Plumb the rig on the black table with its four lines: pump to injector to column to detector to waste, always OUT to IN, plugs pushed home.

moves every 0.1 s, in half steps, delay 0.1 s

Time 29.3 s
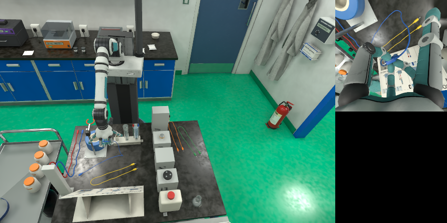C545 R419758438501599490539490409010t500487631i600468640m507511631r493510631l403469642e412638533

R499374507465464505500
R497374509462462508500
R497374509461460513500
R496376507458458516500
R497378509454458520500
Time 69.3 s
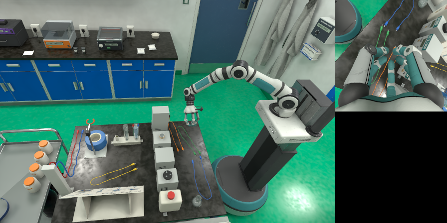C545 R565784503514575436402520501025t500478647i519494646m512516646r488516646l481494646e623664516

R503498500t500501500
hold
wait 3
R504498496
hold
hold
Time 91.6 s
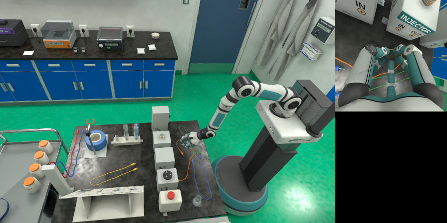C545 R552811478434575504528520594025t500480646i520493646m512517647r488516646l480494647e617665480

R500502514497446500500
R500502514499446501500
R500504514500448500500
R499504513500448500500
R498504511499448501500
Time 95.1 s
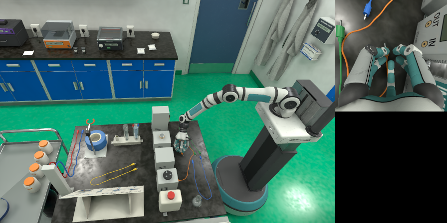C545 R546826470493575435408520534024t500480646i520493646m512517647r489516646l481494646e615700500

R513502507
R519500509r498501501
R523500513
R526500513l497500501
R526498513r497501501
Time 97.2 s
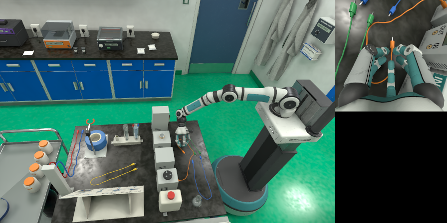C545 R551821479512576436402519504025t500479646i520493646m512517647r488517647l480493646e616705503

R502512466499470504500
R502516477499480504500
R502518489499492501500
R503516494
R503512497
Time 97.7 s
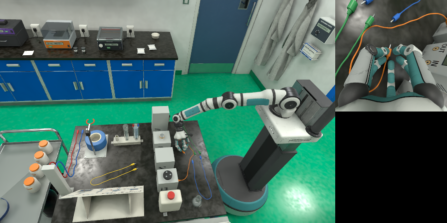C545 R551825473521575438402517487025t500479646i520493646m512517647r488517647l480493646e618715499

R498504496500502503500
R496502493500506500500l499501501
R490500488500508500500
R490500485500510500500l497501502
R490500485500508500500r498502501l496501502
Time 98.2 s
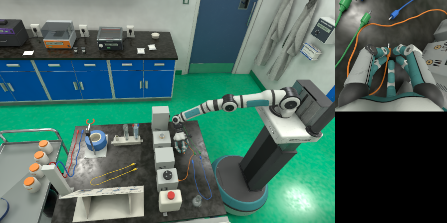C545 R549826470519576437402517491024t500479646i520493646m512517647r489515646l483493646e618718497

R493500490499508501500
R496500493r498502501l496502502
R498500496500504500500l495502502
Rr498502501l495502502
Rl494502501
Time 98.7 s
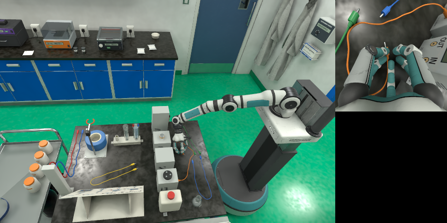C545 R547826468515576436402517496024t500479646i520493646m512517647r489516646l483493646e618718497

R503502500r497503502l494502502
Rl493502502
hold
hold
R508502500499498501500l493502502
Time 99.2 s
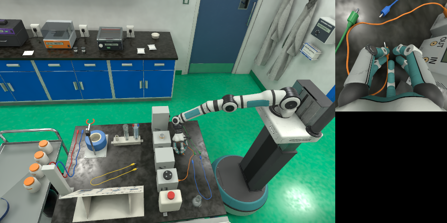C545 R546826468515576436402517496024t500479646i520493646m512517647r489516646l482493646e618718497

R516502501r497504502l492502502
R520502502500496500500
R521502504l492499503
R521502504500496500500r496501501l492498504
R520502502l492497504
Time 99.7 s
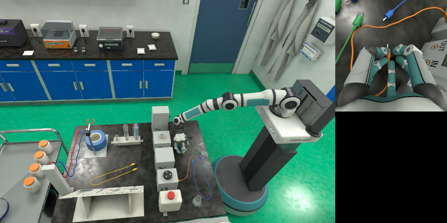C545 R550826468516576437401516493026t500479646i520493646m512517647r489518647l481497645e617713497

Rr496500501l492496504
R509504503500500497500r496500501l492495504
R507504501r496499501l491495504
Rl491495504
hold
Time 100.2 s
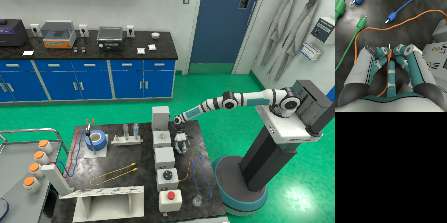C545 R551826469517576437402516493025t500479646i520493646m512517647r488518647l481495646e616712497

R513504501500496500500l491495504
R519502504499492501500r496499501
R523502505499490501500l490496504
R523502505500490500500
R520504505500492500500
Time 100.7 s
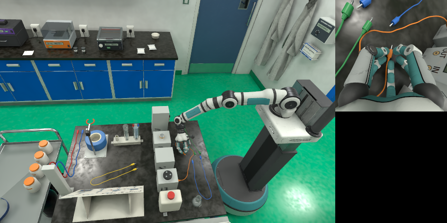C545 R554826469520576438402515486025t500479646i520493646m512517647r487516647l481493647e616710497

R519504504500494500500
hold
R508504500499498499500r498501500l491498504
R507504501
Rr499501500
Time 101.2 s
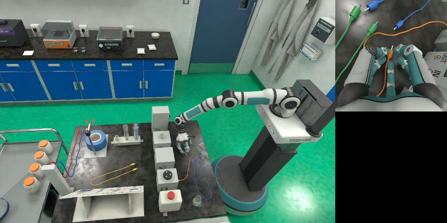C545 R556826470522575438403515483025t500479646i520493646m512517647r487516647l481493647e616709498

Rl490498503
R506504497500496500500
R505504494500490500500
R507504493500486500500r500501501
R510506493500488500500
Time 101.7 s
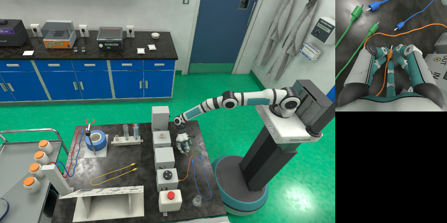C545 R556826469526576440404515477025t500479646i520493646m512517647r487516647l481493646e616712496

R510506493499492499500l490499504
R508506494499496499500
Rr500501500l490500504
hold
hold
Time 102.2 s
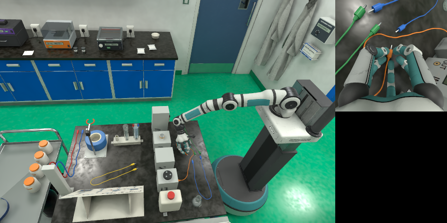C545 R556826469528576441405515473025t500479646i520493646m512517647r488517647l481493646e617714496

R506508497t500503500i497501500m498497500r502497500l499502502
R504510498t500505500i496502500m497496500r503496500l503502501
R504512498i496502500m497496500l503503501
R504510498t500505500i495502500m497495500r502496500l503503501
R506510497t500505500i495502500m497496500r501497501l497501501
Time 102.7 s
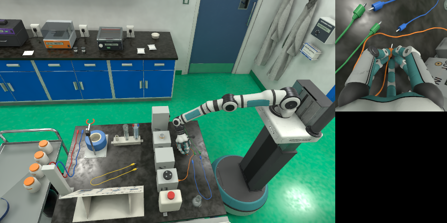C545 R556827469528576441405515473014t500484647i516495647m509513647r494512645l489494645e617717496

R506510497t500501500i499500499m499499499r497500501l497502501
R506508497t500504498i494502497m496495497r500496499l502504499
Rt500505497i494502497m495494496r501495498l504504499
hold
hold
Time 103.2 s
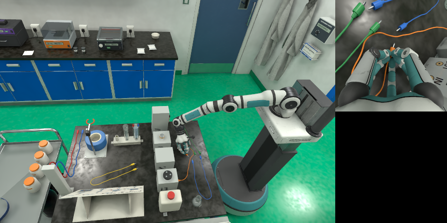C545 R556828469528576441405515473008t500486646i512496646m508509646r496510645l491494645e618718496

hold
R506498497500504500500
R507488498500508500500
R504478501500520500500
R503470506499534499500m496496497
R503466508499544499500r501495497
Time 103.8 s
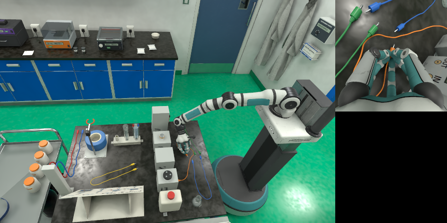C545 R556825468522575438402515484008t500487646i510496645m507509646r495511646l490495645e615705498

R505468510499550499500
R503472511499554499500
R503478514499554499500
R502480515499554499500
R500484514499554499500
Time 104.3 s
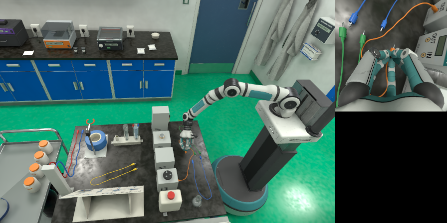C545 R556818471491574434406517531008t500487646i510496645m507509646r494511646l490495645e615684502

R499488516499554499500
R499490516499552499500
R498492517499552501500
R496494516499554501500
R496496516499554499500
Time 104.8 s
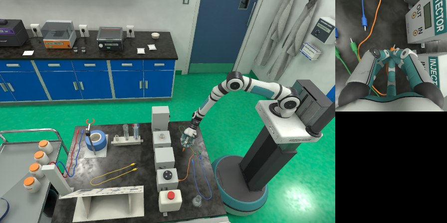C545 R554816476461574445433518572008t500487646i510496645m507509646r494511646l490495645e616675502

R495496514499554499500
R492500512499554501500
R489500512499556501500
R486500512499556501500
R483500509499554501500
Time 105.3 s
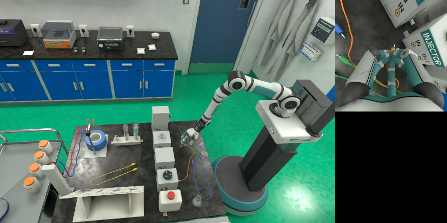C545 R551816480439573469476520595008t500487646i510496645m507509646r494511646l490495645e616671495

R482502505499554501500
R480504504499554501500
R480504501500544503500
R479502499500532503500
R479500499500518500500
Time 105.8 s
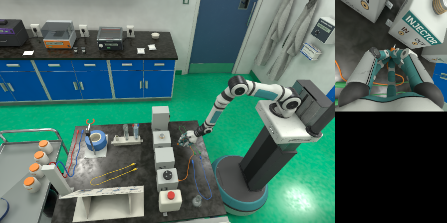C545 R546817482431572498519521596008t500487646i510496645m507509646r494511646l490495645e615673483

R482500499500506500500
R489500500
hold
hold
hold
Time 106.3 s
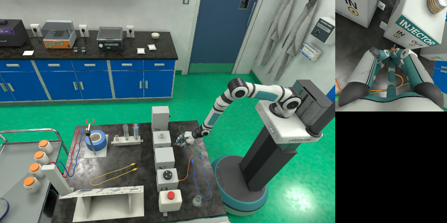C545 R542818482431572501524521595008t500487646i510496645m507509646r494511646l490495645e615674482

R490498499500492503500
R480498498500486506500
R479498499499488504500
R482496502500492503500
R486496500
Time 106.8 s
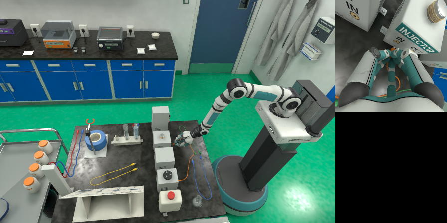C545 R538817481429571496516522596008t500487646i510496645m507509646r494511646l490495645e614676484

R490498499
R491498497
R493498499
R496498502
hold
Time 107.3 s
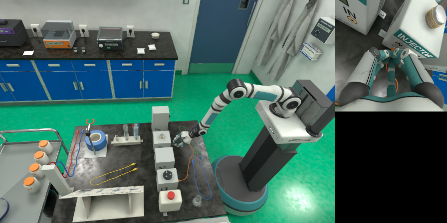C545 R536818481429571495515521596008t500487646i510496645m507509646r494511646l490495645e614677484

Rl504503498
hold
Rt500505498i496502498m496495497r503493497l505503497
R497496500499496501500t500506497i494502497m495494496r504492496l507504496
R497496500499492501500
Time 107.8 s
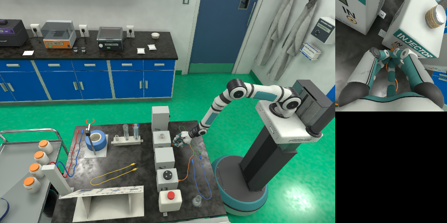C545 R536818481429571494514522597008t500488646i509496645m506509646r494511646l490496645e614677484

R496498502500492500500t500506497i494502496m495493496r504492495
R496498502500494503500
R492494500499496510500
R484490499498498517500
R477488498496498519500
